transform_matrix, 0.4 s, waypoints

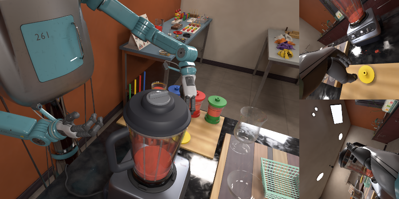R 382 -105 298, 46 73 51, 82 -57 8, 0, tips 65 95 80, 23 80 105, 5 84 111. L 533 230 156, 0 0 -100, -67 74 0, 36, tips 15 -21 124, 21 -72 126, 4 -72 125. Base. Camera 731 -441 651, -39 73 -56, 86 51 5
right matrix: -0.352 0.816 0.459 0.382 -0.377 -0.572 0.728 -0.105 0.857 0.083 0.509 0.298; gripper: 0.000; thumb: 0.065 0.095 0.080; index: 0.023 0.080 0.105; middle: 0.005 0.084 0.111
left matrix: -0.741 -0.671 -0.001 0.533 -0.671 0.741 -0.004 0.230 0.003 -0.002 -1.000 0.156; gripper: 0.036; thumb: 0.015 -0.021 0.124; index: 0.021 -0.072 0.126; middle: 0.004 -0.072 0.125
base: 0.000 0.000 0.000

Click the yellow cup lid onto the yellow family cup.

right matrix: -0.354 0.819 0.451 0.382 -0.383 -0.567 0.729 -0.106 0.853 0.085 0.515 0.298; thumb: 0.064 0.096 0.080; middle: 0.005 0.085 0.111
left matrix: -0.710 -0.704 0.005 0.544 -0.704 0.710 -0.005 0.216 0.000 -0.007 -1.000 0.095; thumb: 0.015 -0.022 0.124
